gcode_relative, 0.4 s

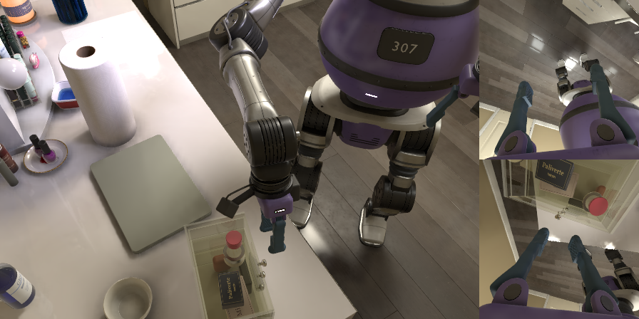R 686 -190 221, 20 12 -97, -83 -50 -24, 36. L 414 110 314, 0 0 -100, 0 -100 0, 100. Camera 1039 -147 892, -59 -17 -79, -27 96 -1

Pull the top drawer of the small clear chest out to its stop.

T1 G91 G1 X9.1 Y6.2 Z-10.3 A-0.2 B0.1 C-0.4 S36.0
T2 G91 G1 X0.0 Y0.1 Z0.0
